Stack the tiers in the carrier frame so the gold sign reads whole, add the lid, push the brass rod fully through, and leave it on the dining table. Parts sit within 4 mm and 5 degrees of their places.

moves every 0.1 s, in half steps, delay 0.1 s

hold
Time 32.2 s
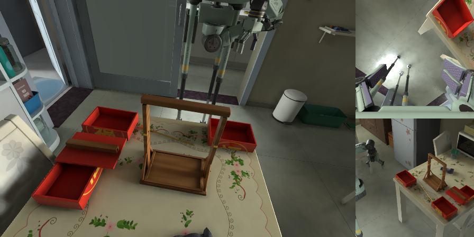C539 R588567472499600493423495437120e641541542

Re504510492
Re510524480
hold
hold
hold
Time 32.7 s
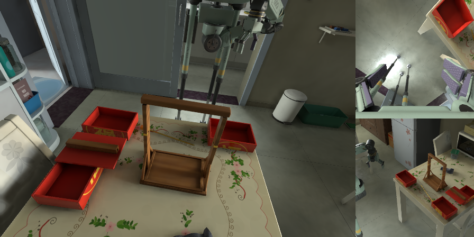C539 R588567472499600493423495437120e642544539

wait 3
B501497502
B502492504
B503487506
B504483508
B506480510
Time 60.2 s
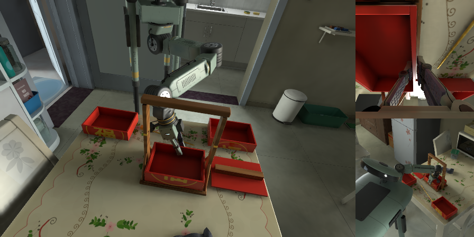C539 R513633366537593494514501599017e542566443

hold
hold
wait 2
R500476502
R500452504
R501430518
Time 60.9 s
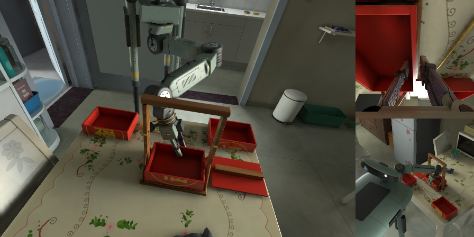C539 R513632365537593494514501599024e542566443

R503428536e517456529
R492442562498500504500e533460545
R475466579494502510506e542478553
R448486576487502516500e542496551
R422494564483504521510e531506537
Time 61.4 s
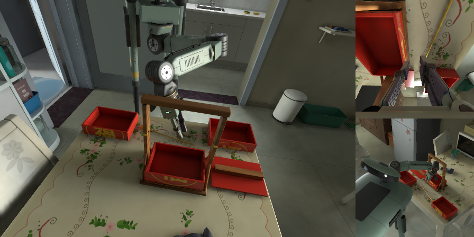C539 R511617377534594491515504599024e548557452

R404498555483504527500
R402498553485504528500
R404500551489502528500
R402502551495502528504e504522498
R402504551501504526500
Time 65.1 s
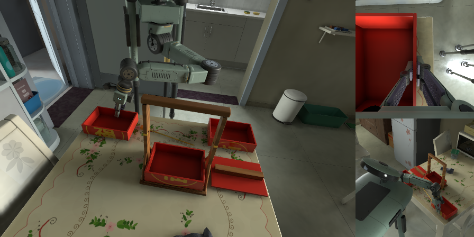C539 R439637420470595504514500599006e543586444

hold
hold
hold
R500478500
R502450498
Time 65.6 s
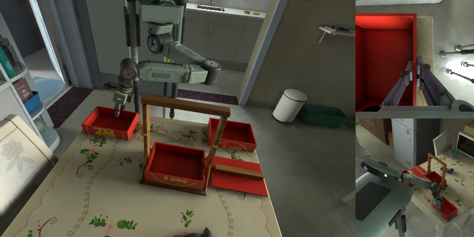C539 R439637420470595504514500599005e543586444

R508422496
R522412495e512452506
R550422488
R579448481
R597468475498500500500
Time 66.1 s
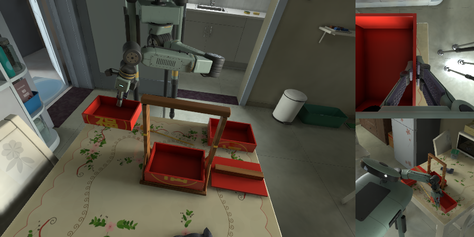C539 R449618417470595504514500599005e549578449

R599484475
R601492475
R603494475e542506561
R605494475e538506561
R603496475e530504555
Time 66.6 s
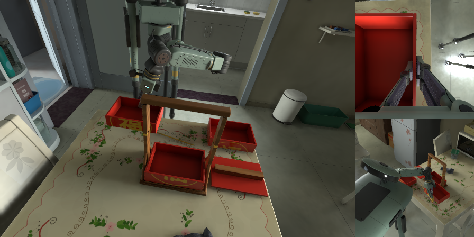C539 R472615412470595504514500599005e558580462

R605498473
R605500473498500498500
R601504475
R603502475
R601502477498500500500
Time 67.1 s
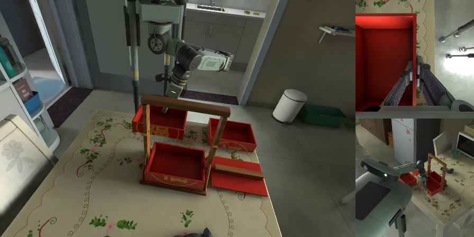C539 R498615405470595504514500599005e564582474

R595502477e511502528
R571502482e507498518
R548500488498500498500e504494508
R524498493
R512498496
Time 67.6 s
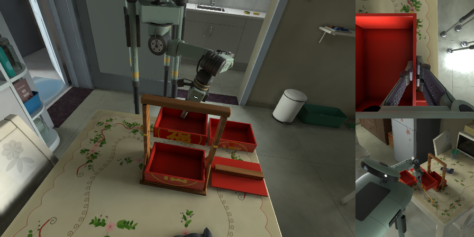C539 R517616401470595503514501599005e567583480

hold
hold
hold
R500500500498500500500
hold
hold
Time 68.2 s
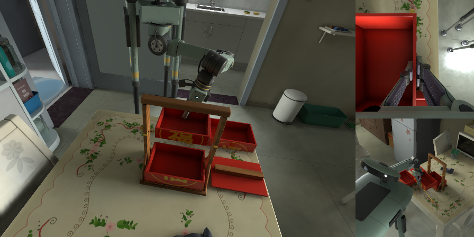C539 R518616400471596503514501599005e567583480

hold
R495500476498500502500
R490502450
R486504428
R487504422
R487502418498498500500e466488433
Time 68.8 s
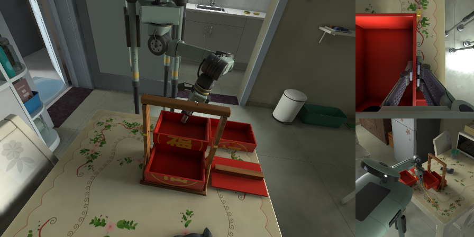C539 R516617392469595503514502599005e564583473

R489502418e464482435
R489502418e460482435
R489502422
R492506438
R495514458
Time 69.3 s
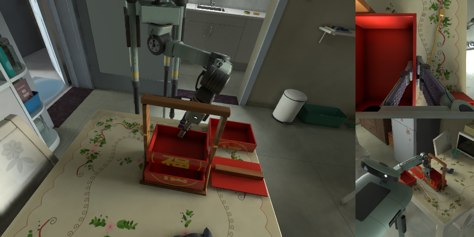C539 R513618371469595503514501599005e554579455

R499518478
R498516492
R500510500
hold
hold
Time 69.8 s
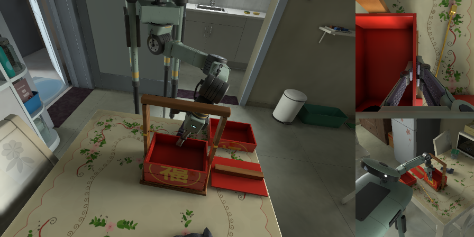C539 R512622366470595502514502599005e550581451

R500500500500500500518
hold
hold
hold
hold
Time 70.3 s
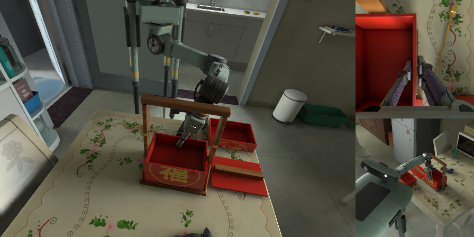C539 R512621366470595502514502599016e550581451

hold
hold
hold
R500474500
R502446506
R503426524e510462510
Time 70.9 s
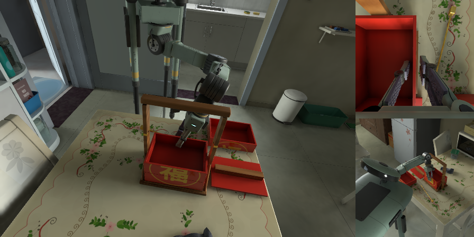C539 R513618366470595502513502599024e550580451

R509426546500500500503e525462533
R528438567496500492500
R548452578491498484506
R562462570485498475500
R572464554481498471505e539466579
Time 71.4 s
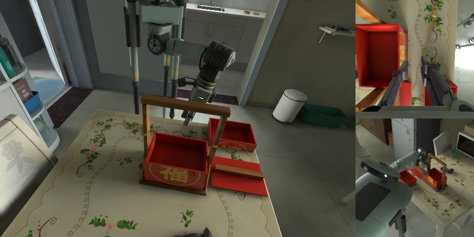C539 R519603380477597497513506599031e558572462

R581466547481498467500
R585472547483496465503
R590490553487496468500
R598508557493498468500e523486583
R598530557499498472500e520496577
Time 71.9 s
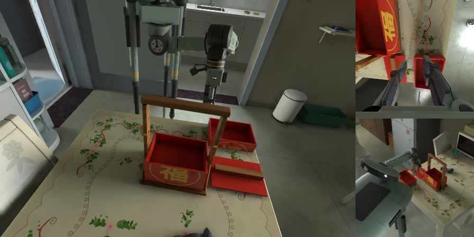C539 R541597393506598482514517597037e567565482

R592542553505496476503e514502564
R588556553509496480500e512514558
R586562553513496480500e508514548
R580564549515496484500e507516540
R573564544514498486500e505516532
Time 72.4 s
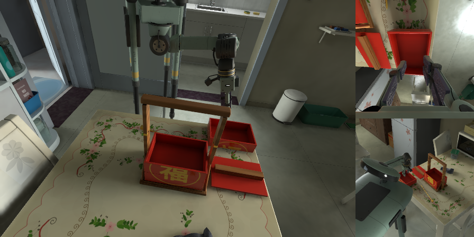C539 R566611408526596489514508599040e571568501

R557554534512498490500e503512522
R539538525508498492500
R520520513
R508508506502500498500
hold
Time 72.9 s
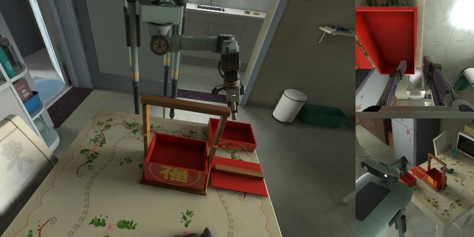C539 R575620413532595495513501599040e571570505

R502500500
hold
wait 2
R498524500500498498491
R498550500500498498490
R498570500
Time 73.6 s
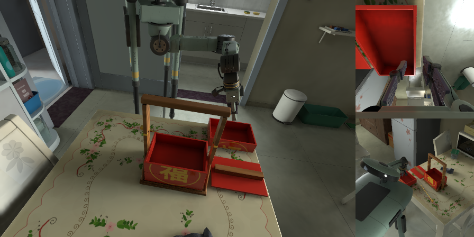C539 R575623414533594496513500599036e571571505

R500570500500500500485e502532504
R500556500e500520498
R500538500
R500520500
hold
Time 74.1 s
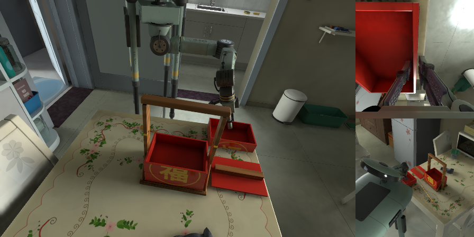C539 R575637413533594496512500599018e572578505

hold
R500500500500500500482
hold
hold
hold
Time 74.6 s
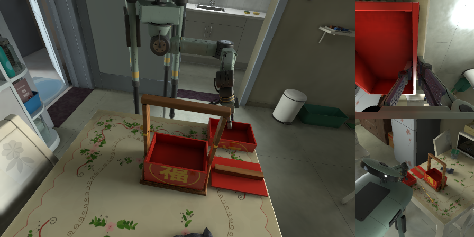C539 R575637414533594496512500599006e572578505

hold
hold
hold
hold
hold
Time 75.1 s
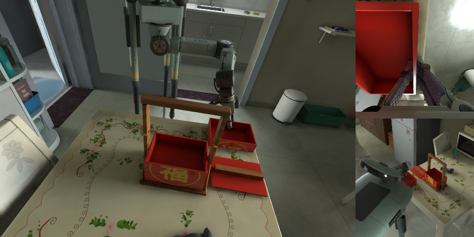C539 R575637414533594496513500599005e572578505

hold
R500474500
R498448500
R490420498
R478406495e496452488
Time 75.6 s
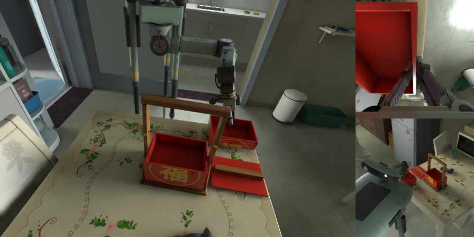C539 R575631414533594496512500599005e572576505

R454412489e495450478
R429426482e491438470
R409448477e485434458
R403460477498500500500e483444453
R397468477e486470448
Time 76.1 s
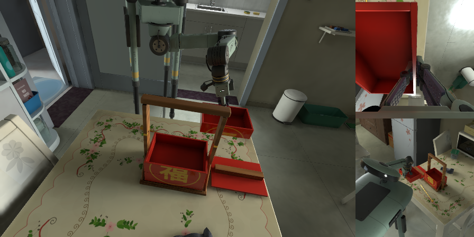C539 R559612410533594496512499599005e570562498

R395472477498502502500e480460445
R397476477e472444445
R397476477498502500500e468450441
R399480477e470472437
R405482477e472484437
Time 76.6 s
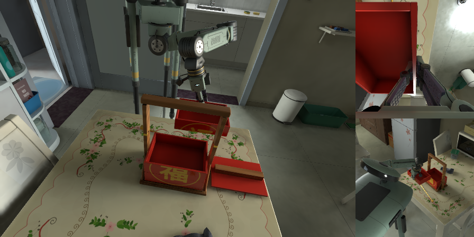C539 R533606404533594495513500599005e563551484

R425486482498500502500e476488449
R450490488e483490469
R472494493
R488498498
hold
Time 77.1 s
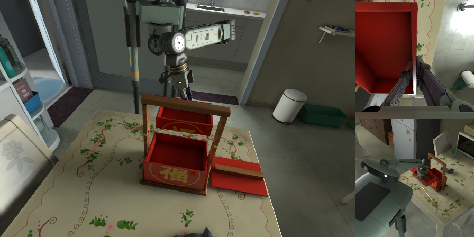C539 R518603401533594495513501599005e558547472

hold
R500498500
R500498500498500500500
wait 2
R497502474
R492504448498502500500
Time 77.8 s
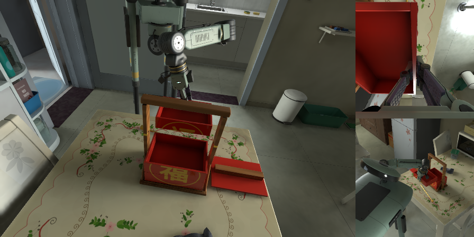C539 R518603401533594494513502599005e558548472

R488506426
R489506420
R489504420e464506443
R489502420e462504445
R489500418e458506445
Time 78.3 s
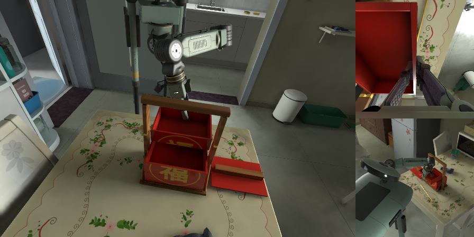C539 R516605384533594494514501599005e551550459

R489502422e458510447
R490506436e465512459
R493512458e479512473
R499516478e492510488
R500514492
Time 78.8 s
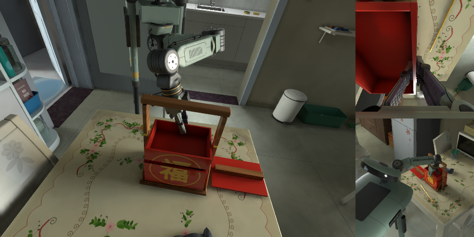C539 R513607366533594494514501599005e541553447

R500510500
hold
R500502500
hold
hold
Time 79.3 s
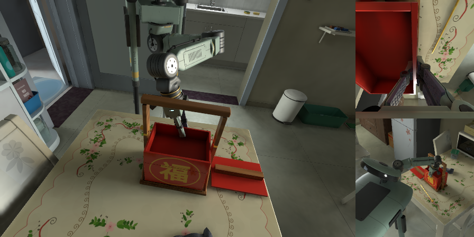C539 R513609365533594493514502599005e541554446

R500502500500500500518
hold
hold
hold
hold
hold
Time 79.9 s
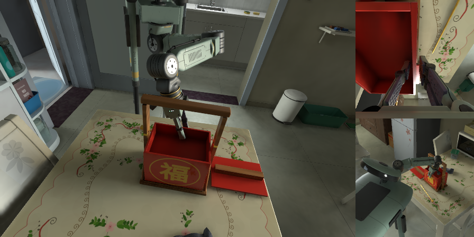C539 R513609365533594493514502599024e541554446

hold
hold
R500474500
R502446504
R503426522
R511428542500500500509e515458536
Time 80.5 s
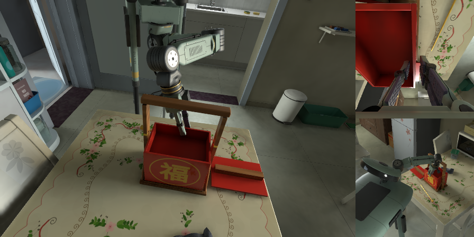C539 R513602366533594493514502599024e541552447

R532448559498500504500e538466559
R560472564496502506525e558486576
R589496545494502510500e565510580
R603508521494502514531e558524572
R612512508493502516500e552530568
